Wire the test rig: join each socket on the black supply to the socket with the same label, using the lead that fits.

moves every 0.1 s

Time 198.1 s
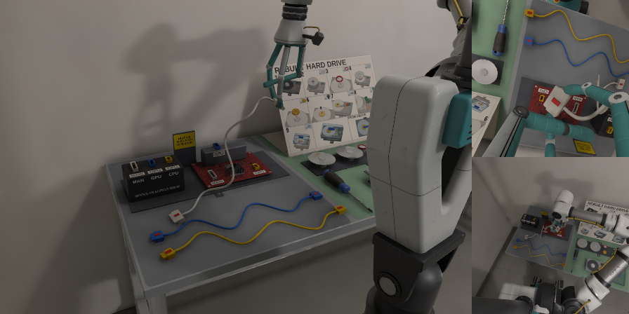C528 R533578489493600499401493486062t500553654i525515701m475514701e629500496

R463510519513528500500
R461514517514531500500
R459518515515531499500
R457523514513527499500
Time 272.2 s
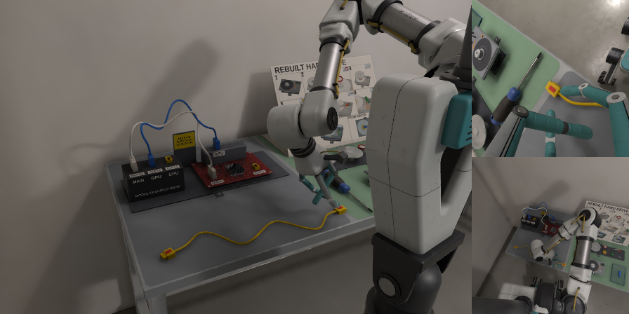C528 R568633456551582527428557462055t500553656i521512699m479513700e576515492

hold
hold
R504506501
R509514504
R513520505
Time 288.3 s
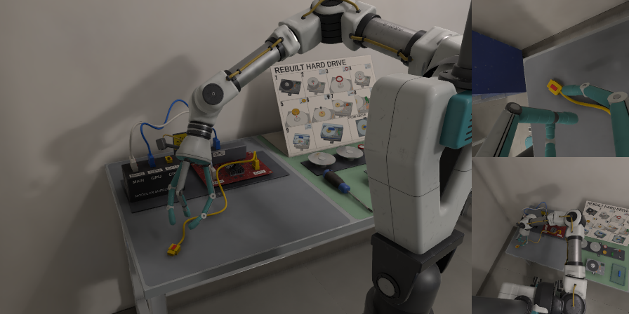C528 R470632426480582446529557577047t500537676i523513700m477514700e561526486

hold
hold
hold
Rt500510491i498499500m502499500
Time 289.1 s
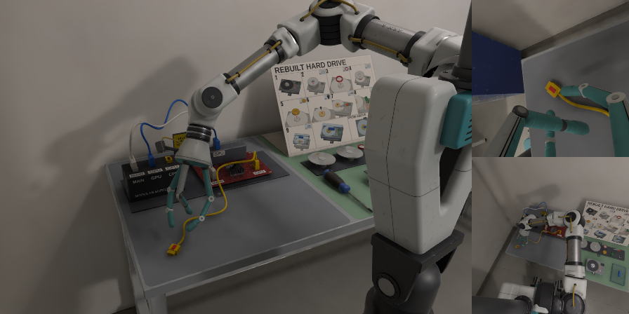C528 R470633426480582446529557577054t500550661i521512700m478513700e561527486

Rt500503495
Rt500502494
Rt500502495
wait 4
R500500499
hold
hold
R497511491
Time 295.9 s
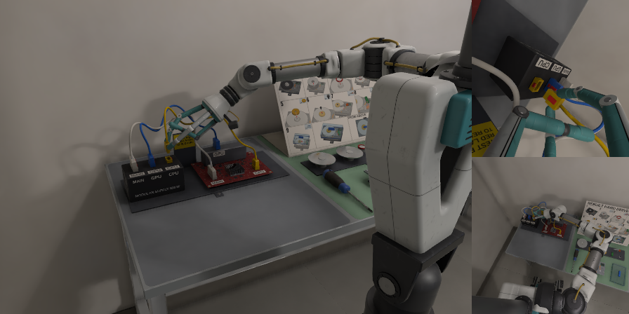C528 R458615493425557466448418476046t500553654i515509701m485508701e602555505

hold
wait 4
R500498498
hold
hold
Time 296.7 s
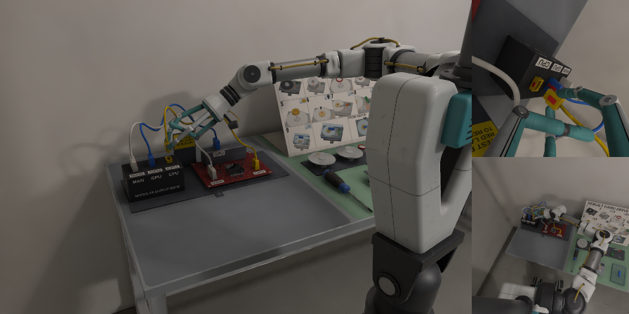C528 R458614493425557467448418476046t500553654i515509701m485508701e602555505

hold
R499503498501498500500
R499507498502498499500
R499510498502497499500
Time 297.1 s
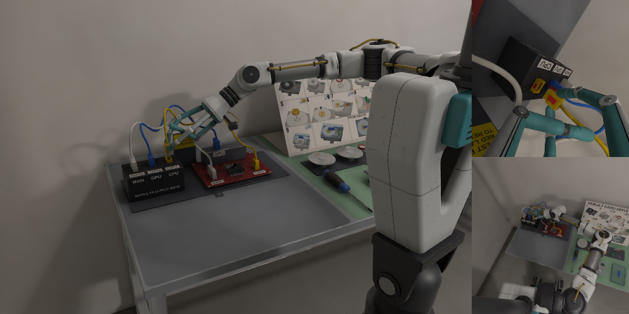C528 R458616492426558466448418474046t500553654i515509701m485508701e601556504

R499510499502498500500
R500509499
R500508499501500500500
R500506499
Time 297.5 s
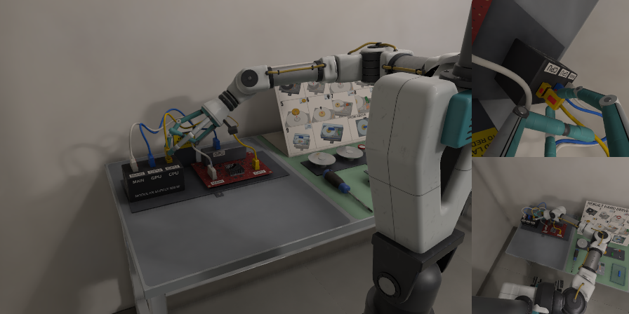C528 R457619493426558466449419472046t500553654i515509701m485509701e600558504

R500504498
R500503498
R500503498
R500503498
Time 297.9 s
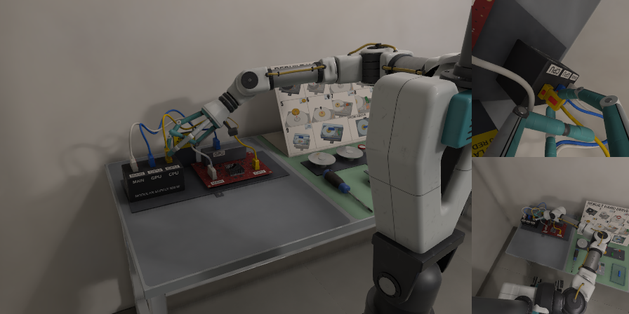C528 R458620493426558466449419472047t500553654i514511701m485510701e600559504

hold
hold
hold
Rt500491510
hold
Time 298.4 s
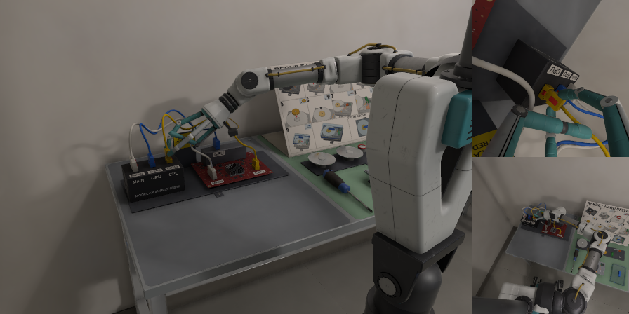C528 R458620493426558466449419472044t500548660i514512701m485510701e600559504

Rt500491510
Rt500490510
Rt500490510
Rt500490509
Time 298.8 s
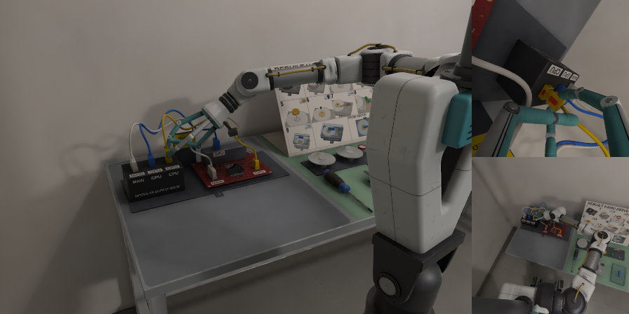C528 R458620493426558466449419472035t500535673i514512701m485510701e600559504

Rt500489509
hold
hold
hold
Rt500493506
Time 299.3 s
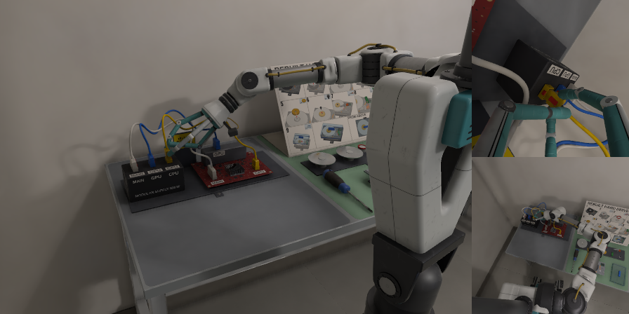C528 R458620493426558466449419472029t500526681i514512701m485510701e600559504

R500501498500500499500
R500500498502499494500
R500498498505499489500e484477500
R499497498507499485500
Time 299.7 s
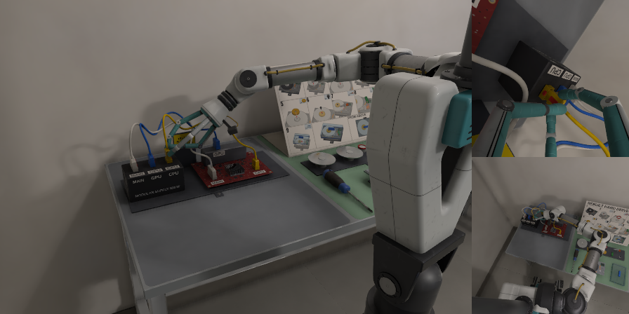C528 R458620493429562467445422470025t500520686i514512701m484510701e598556504

R500497498507500484500
R500498499505500488500
hold
hold
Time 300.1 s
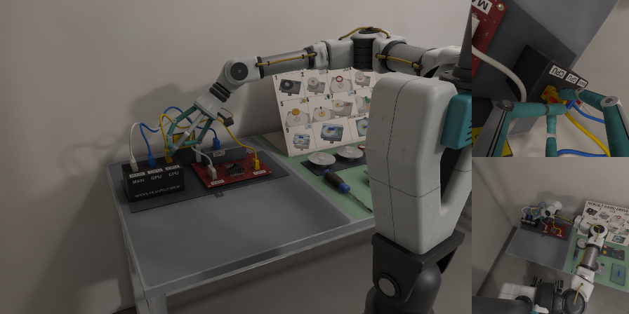C528 R458620493438573471435432466026t500520686i514513701m484511701e592548503

hold
hold
R501503498
R501504499
R502506499
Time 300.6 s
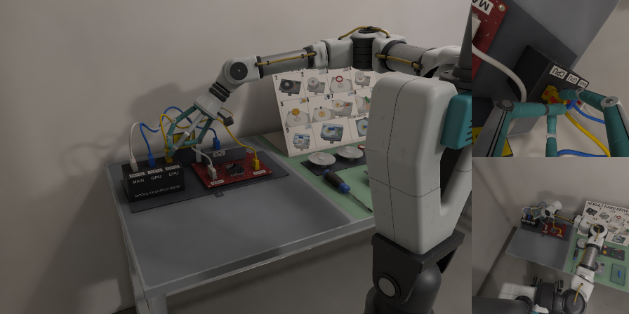C528 R458620493439574471435432466026t500520686i514513701m484511701e592548503

R502507499
R501508498
R501509498
R501510498
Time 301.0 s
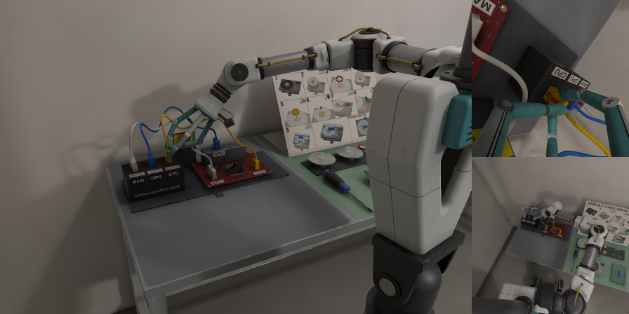C528 R459621493438573471435432466028t500521686i514515701m484513701e593549503

R501511498
R501512498t500497502
R501513498t500495503
Rt500492504i485491495m516493495
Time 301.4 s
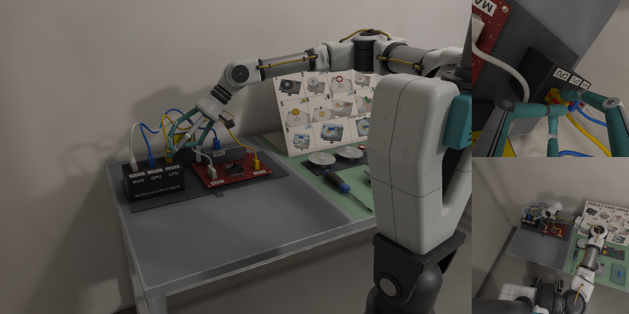C528 R459622493438573471436432466030t500522685i514517701m484514701e593549503

R500512498t500490506
Rt500488507
Rt500488508i485493496m515493496
hold
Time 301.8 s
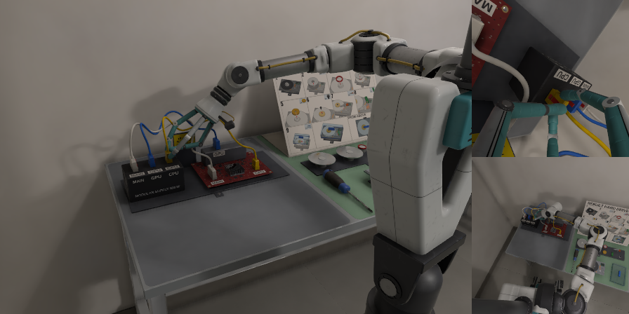C528 R459622493438573471436432466028t500520686i514515701m485514701e592550503

hold
Rt500498501
R500507498t500497501
R500502498t500496501
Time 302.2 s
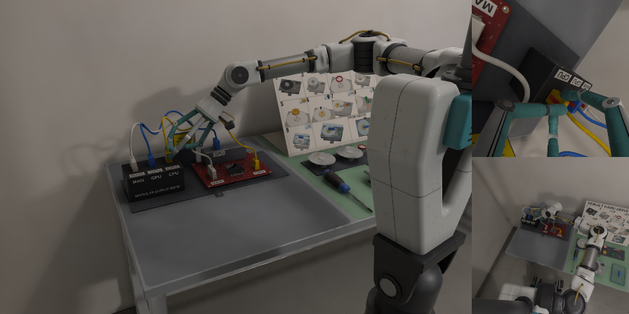C528 R459623493438573471436432466029t500521686i514516702m485514701e593550503

R500497498t500493503
R500495498t500493503
R500494498t500494503e499493500
Re499494500
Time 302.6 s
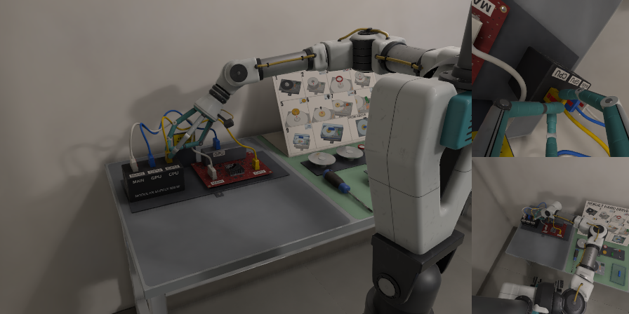C528 R458621493439574471435433466023t500516688i514512702m485511702e592549503

hold
hold
hold
Rt500522484i514508500m486508500
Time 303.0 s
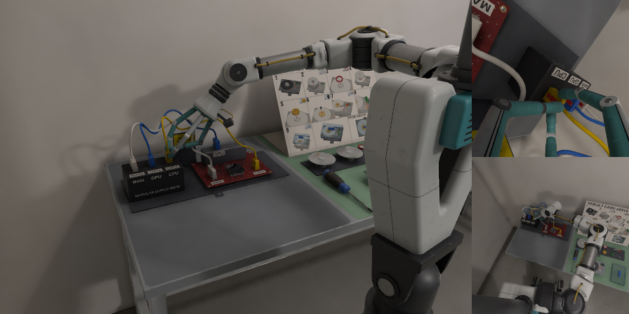C528 R458621493439574471434433466023t500516687i515512702m484511702e592547503

Ri514508499m486508499
Ri514508499m486508499
Ri504501499m496501499
Ri498496499m502498499
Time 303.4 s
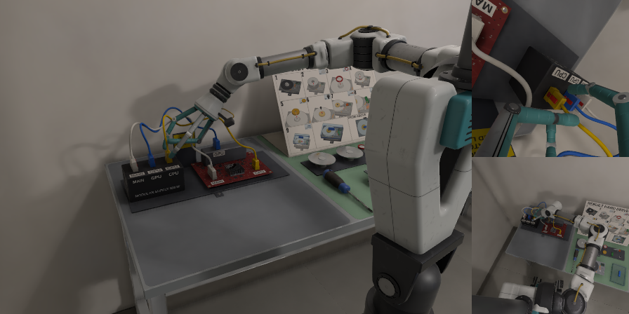C528 R459621493439574471434433466058t500537672i528519701m471518700e592547503

Rm504497499
Ri497496499m503497499
hold
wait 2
R510488499
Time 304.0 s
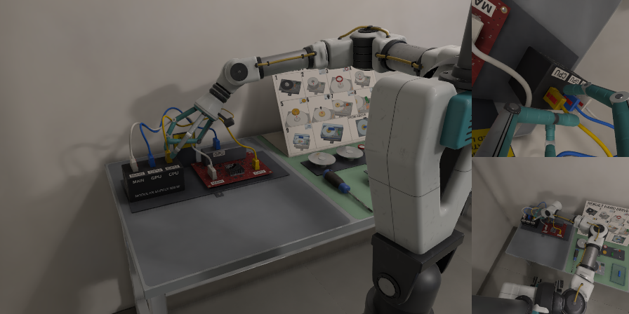C528 R459621493439574471434433466051t500537672i525515699m475514699e592547503

R521477500
R535467496
R543463490
R540468487501500500500
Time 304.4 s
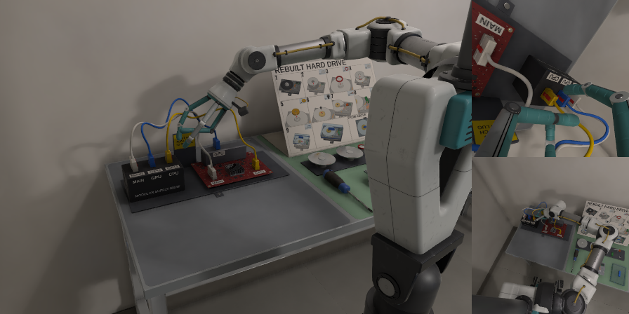C528 R471610492439574471434433466051t500537672i525515699m475514699e603542505

R526480490
R511492494
hold
hold
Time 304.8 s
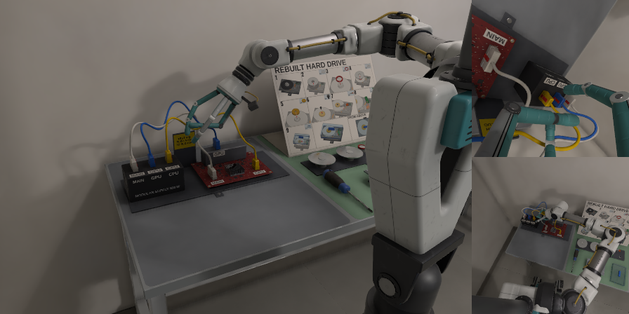C528 R475607490439574472434433465051t500537672i525515699m475514699e610539506

hold
hold
R512491494
R526482488501501500500
R540473483502503501500
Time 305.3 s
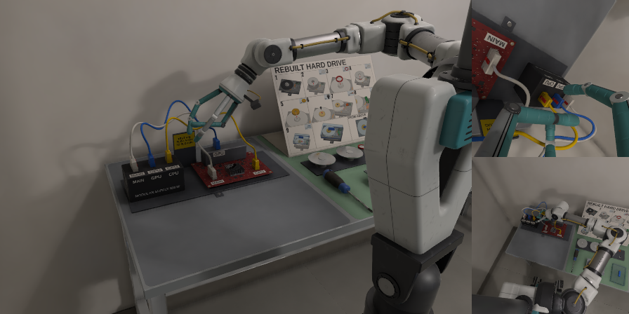C528 R478605489439574472434433465051t500537672i525515699m475514699e614538506

R549470479504504501500
R552470478505505501500
R553470478505505501500
R554470478505505501500e559486488
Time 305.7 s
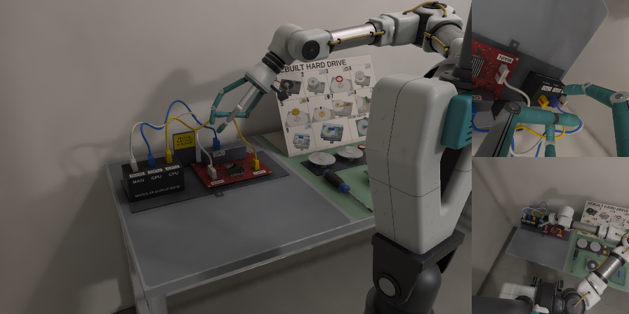C528 R496595483437575480433434465051t500537672i525515699m475514699e633532505

R553471480505504501500e557487485
R550473482505504501500
R546476485504503501500
R539478488
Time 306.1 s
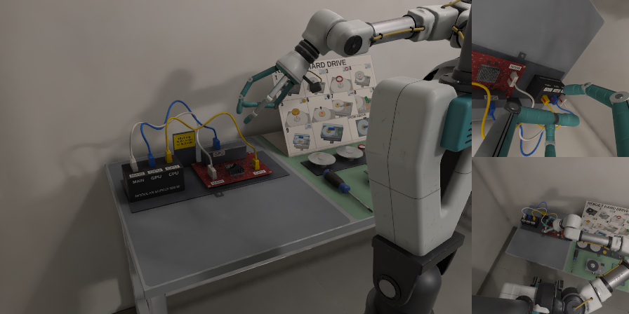C528 R513586477434574488433435465051t500537672i525515699m475514699e651529499

R532482490
R520488493
R509495496500500499500
hold
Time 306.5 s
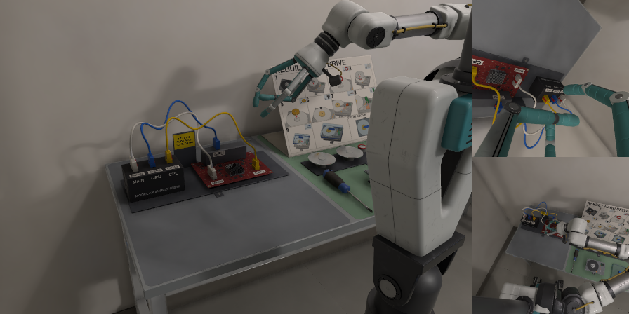C528 R522581475434574489433435465051t500537672i525515699m475514699e660529496

hold
hold
R500499498
Rt500453524i494497500m506497500
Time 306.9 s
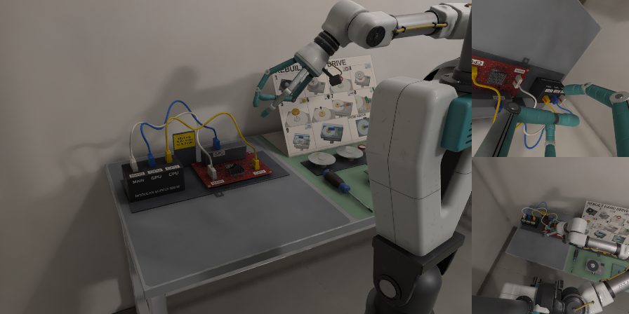C528 R522581475434575489432435465049t500535674i525514699m475514699e660528496

Rt500446526i499499500m501500500
Rt500449518i506503500m495503500
Rt500466505i512507500m488507500
Rt500473502i514508500m486508500
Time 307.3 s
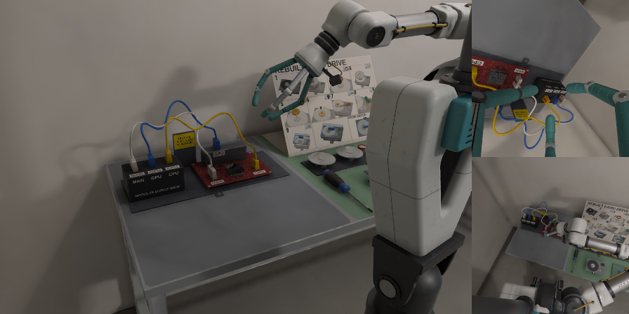C528 R522581475434575489432435465057t500467700i531518700m469518699e660528496

Rt500478500i515508500m485508500
Rt500482500i515509500m485508500
Rt500483500i515509500m485509500
Rt500484500i515509500m486509500
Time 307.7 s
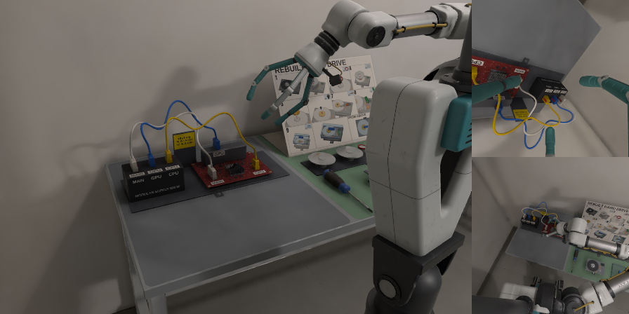C528 R522581475434575489432435465105t500441700i551529700m449529700e660528496

Rt500484500i514508500m486509500
Rt500484500i514508500m486508500
Rt500484500i514508500m485508500
Rt500485500i515508500m485508500
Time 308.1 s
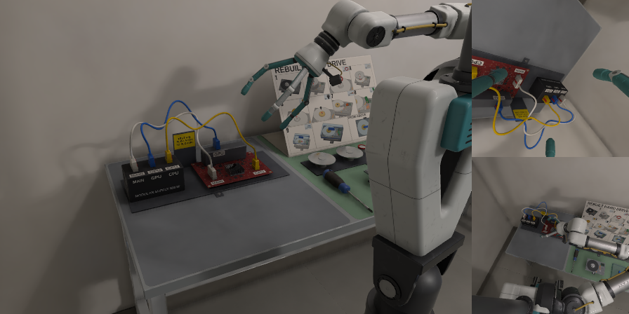C528 R522581475434575489432435465150t500418700i570541700m429541700e660528496

Rt500486500i514508500m487508500
Rt500490500i510506499m490506499
Rt500493500m495503500
Ri502501500
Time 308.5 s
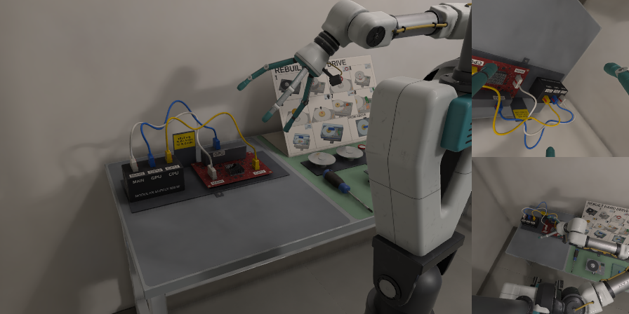C528 R522581475434575489432435465175t500404700i583548699m417548699e660528496

hold
hold
hold
hold
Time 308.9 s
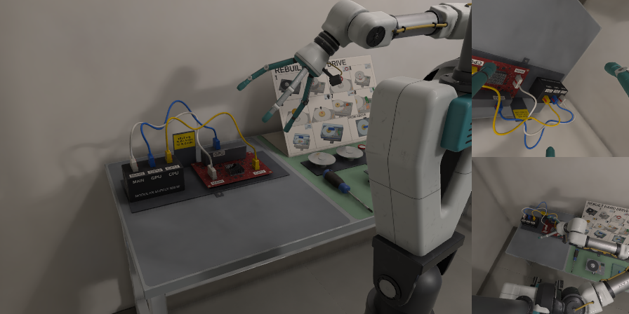C528 R522581475434575489432435465175t500404700i584548700m417548700e660528496

hold
hold
hold
hold
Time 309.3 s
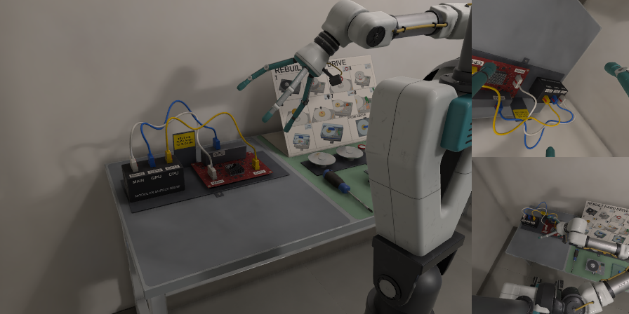C528 R522581475434575489432435465175t500404700i584548700m417548700e660528496

done
